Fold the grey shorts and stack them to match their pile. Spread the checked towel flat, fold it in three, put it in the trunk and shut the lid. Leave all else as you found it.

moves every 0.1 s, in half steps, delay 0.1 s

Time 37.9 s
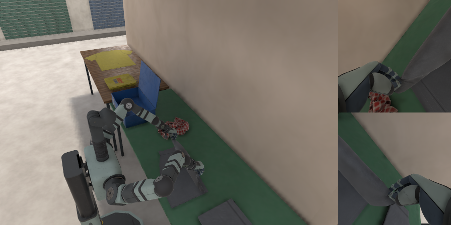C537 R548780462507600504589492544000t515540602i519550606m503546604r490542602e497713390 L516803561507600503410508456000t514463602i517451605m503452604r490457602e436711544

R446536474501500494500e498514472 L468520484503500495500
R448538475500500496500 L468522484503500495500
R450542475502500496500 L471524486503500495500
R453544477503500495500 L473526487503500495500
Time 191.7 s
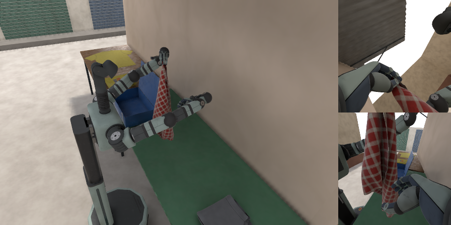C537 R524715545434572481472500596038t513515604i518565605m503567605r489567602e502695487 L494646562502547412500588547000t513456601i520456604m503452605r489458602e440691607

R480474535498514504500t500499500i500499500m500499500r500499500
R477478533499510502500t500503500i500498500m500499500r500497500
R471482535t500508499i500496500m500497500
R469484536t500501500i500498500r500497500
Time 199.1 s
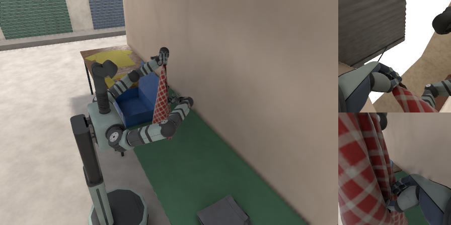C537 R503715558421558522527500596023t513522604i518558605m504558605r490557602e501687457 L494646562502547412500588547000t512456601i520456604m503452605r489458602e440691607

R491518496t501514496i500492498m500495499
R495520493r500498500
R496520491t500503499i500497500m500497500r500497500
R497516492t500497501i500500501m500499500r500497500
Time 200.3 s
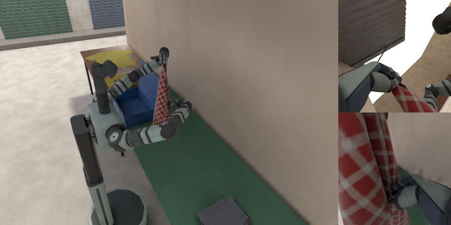C537 R502721556421558522527500596011t512529604i518552605m504552605r490547602e502689455 L494646562502547412500588547000t512456601i520456604m503452605r489458602e440691607

Rm500499500r500499500
hold
hold
R496500498
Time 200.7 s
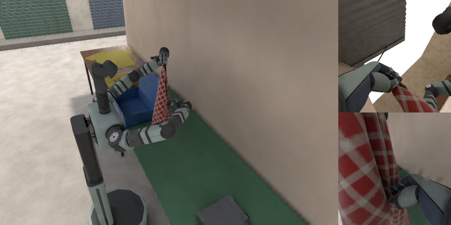C537 R502721557421558522527500596011t512528604i518552605m504551605r490547602e502689455 L494646562502547412500588547000t512456601i520456604m503452605r489458602e440691607

hold
hold
hold
hold
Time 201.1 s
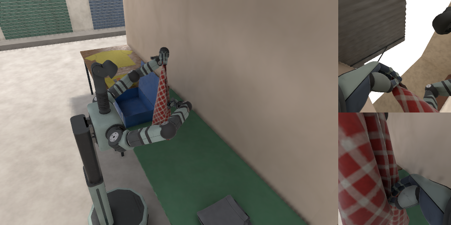C537 R502721556421558522527500596011t512528604i518552605m504551605r490546602e502689455 L494646562502547412500588547000t512456601i520456604m503452605r489458602e440691607

hold
hold
hold
hold
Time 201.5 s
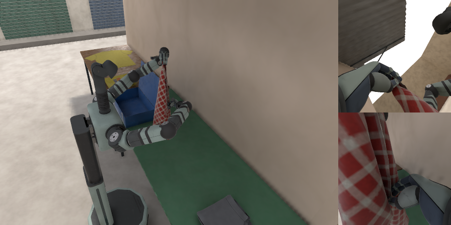C537 R502721556421558522527500596011t512528604i518552605m504551605r490546602e502689455 L494646562502547412500588547000t512456601i520456604m503452605r489458602e440691607

hold
hold
hold
hold
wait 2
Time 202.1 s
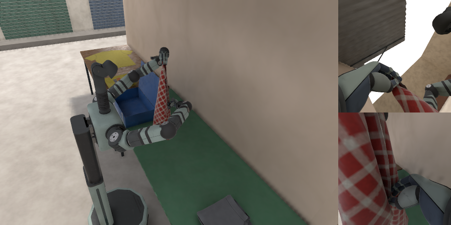C537 R502721556421558522527500596011t512528604i518552605m504551605r490546602e502689455 L494646562502547412500588547000t512456601i520456604m503452605r489458602e440691607

hold
hold
hold
hold
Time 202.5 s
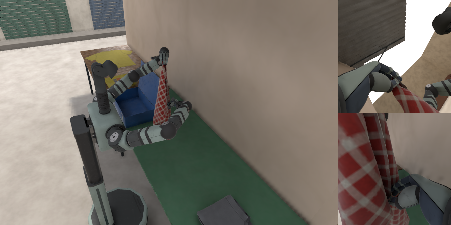C537 R502721556421558522527500596011t512528604i518552605m504551605r490546602e502689455 L494646562502547412500588547000t512456601i520456604m503452605r489458602e440691607

hold
hold
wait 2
R494498499
R491498500t500499500r500501500
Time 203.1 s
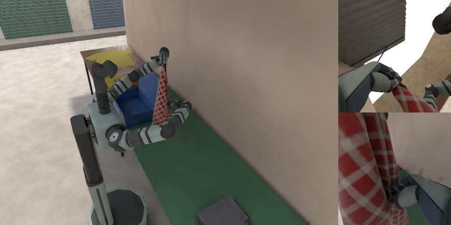C537 R502721556421558522527500596011t512528604i518552605m504551605r490546602e502689455 L494646562502547412500588547000t512456601i520456604m503452605r489458602e440691607

R488500501t500496500i500502500m500503500r500506500
R486500502t500497500i500501500m500502500
R485500504t500495500i500504500m500505500r500507500
R485500504t500498500i500501500m500501500
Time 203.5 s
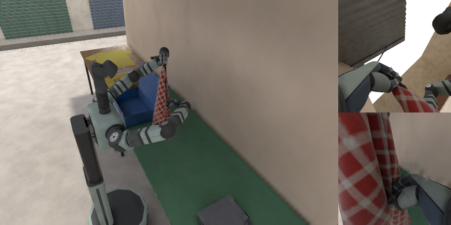C537 R500721557421558522527500596015t512526604i518553605m504553605r490551602e502689455 L494646562502547412500588547000t512456601i520456604m503452605r489458602e440691607

R486500502t500496500i500504500m500504500r500506500
R488500501t500496500i500504500m500504500r500505500
hold
hold
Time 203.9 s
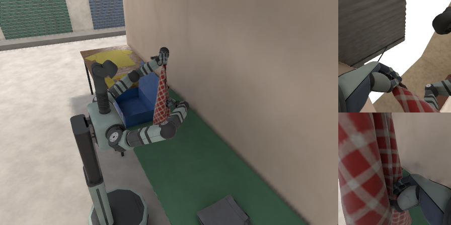C537 R498722557421558522527500596025t512521604i518558605m504558605r490558602e501688455 L494646562502547412500588547000t512456601i520456604m503452605r489458602e440691607

hold
hold
hold
hold
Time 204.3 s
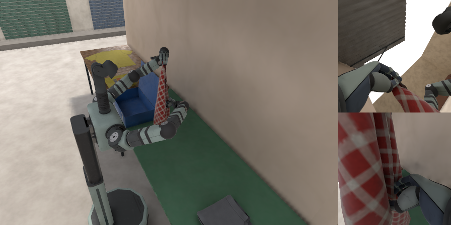C537 R498722557421558522527500596026t512520604i518559605m504559605r490559602e501688455 L494646562502547412500588547000t512456601i520456604m503452605r489458602e440691607

hold
R494498499t501501500i500501500r500499500
R490498502i500499500m500499500
R487500503t501504500r500497500
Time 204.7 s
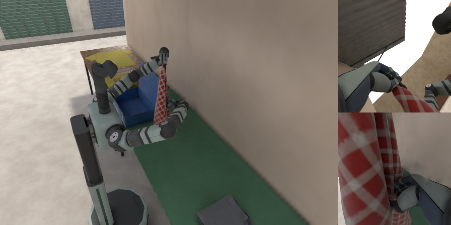C537 R498722558421558522527500596026t513521604i518559605m504559605r490558602e501688455 L494646562502547412500588547000t512456601i520456604m503452605r489458602e440691607

R487500503t501509498i500496499m500498499r500496500
R488500501t501515496i500492498m500496499r500496500
R488498501t501515495i500492498m500496499r500497500
Rt500509497r500498500
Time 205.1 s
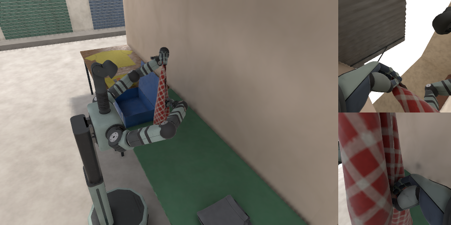C537 R496722558421558522527500596007t514534601i518552603m504555604r490554602e501688455 L494646562502547412500588547000t512456601i520456604m503452605r489458602e440691607

Rt500501500i500499500r500498500
Rt499495502i500502501r500498500
Rt499493503m500500501r500498500
Ri500503502r500498500
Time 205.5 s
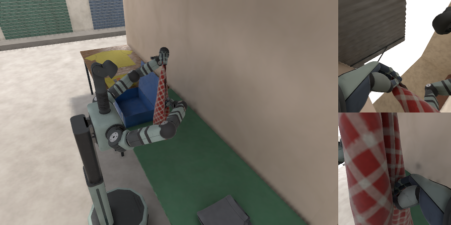C537 R495722558421558522527500596007t513533602i518552604m504554604r490552602e501688455 L494646562502547412500588547000t512456601i520456604m503452605r489458602e440691607

Rt500496502i500502501r500499500
R496500500t500496501r500501500
Rt500496501i500501500m500501500r500502500
Rt500502500i500499500m500499500r500499500
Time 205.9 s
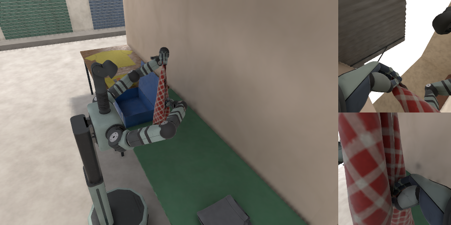C537 R495722558421558522527500596014t513528604i518554605m504554605r490552602e501688455 L494646562502547412500588547000t513456601i520456604m503452605r489458602e440691607

Rt501507498i500496499m500498499
Rt501510497i500495499m500497499r500497500
Rt501513495i499492498m500496499
Rt501512495i499493498m500496499
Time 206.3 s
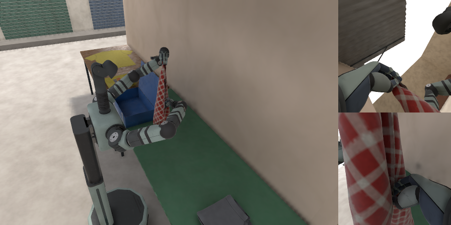C537 R495722558421558522527500596003t514535602i518550604m504552604r490550602e501688455 L494646562502547412500588547000t512456601i520456604m503452605r489458602e440691607

Rt502516492i499490496m500495498r500499500
Rt502515493i500490496m500495498r500499500
Rt502515492i500489495
Rt502514493i500488495m500496499r500498500
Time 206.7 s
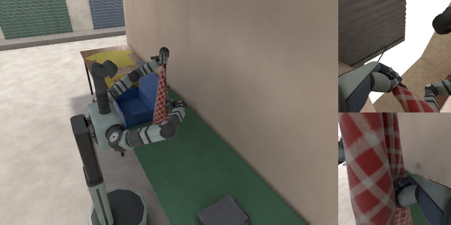C537 R495722558421558522527500596000t514541600i517548604m503548603r490548602e501688455 L494646562502547412500588547000t512456601i520456604m503452605r489458602e440691607

Rt502514493i499487495m500496499
Rm500495499
Rt502515492r500498500
Ri500485494m501495498
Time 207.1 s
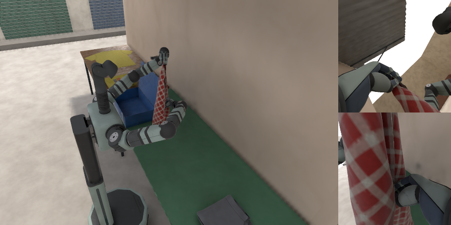C537 R495722558421558522527500596000t513542600i516549604m503547604r490546602e501688455 L494646562502547412500588547000t513456601i520456604m503452605r489458602e440691607

hold
Rr500499500
Rt502516491m500495498
hold
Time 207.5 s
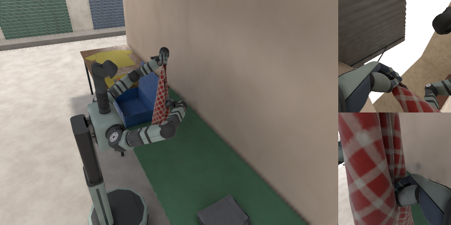C537 R495722558421558522527500596000t514542600i518548604m504547604r490545602e501688455 L494646562502547412500588547000t513456601i520456604m503452605r489458602e440691607

hold
hold
Rm500495498
Ri499485494r500499500
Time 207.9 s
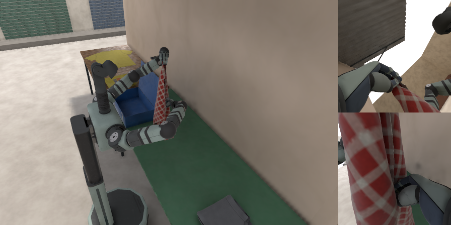C537 R495722558421558522527500596000t514542600i518548604m504546604r490545602e501688455 L494646562502547412500588547000t513456601i520456604m503452605r489458602e440691607

hold
R502498496 L496500500500498500500
R507496490500502496500t502517491m500495498 L497500505500496500500
R514494485502506492500 L498500508500492500500
